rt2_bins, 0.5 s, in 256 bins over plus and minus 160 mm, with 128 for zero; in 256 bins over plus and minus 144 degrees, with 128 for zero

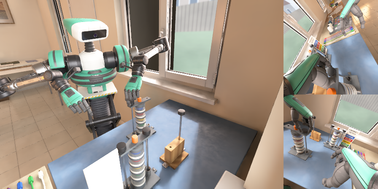R 416 -87 234, -10 31 -94, 94 34 1, 49, tips 15 3 124, 15 90 125, 6 44 75, -10 40 66, -22 39 59. L 456 133 247, -1 -1 -100, -71 71 0, 14, tips 16 -27 124, 15 -68 125, 7 -44 66, -10 -40 58, -21 -40 53. Base. Camera 1095 -56 583, -85 33 -41, 38 92 -5

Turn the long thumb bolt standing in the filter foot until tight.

0 128 128 128 128 128 128 126 128 128 128 128 128 128 128 128 128 128 128 128 128 128 128 129 129 128 128 128 98 255 127 138 132 126 118 132 128 127 128 128 127 127 128 128 128 128 128 128
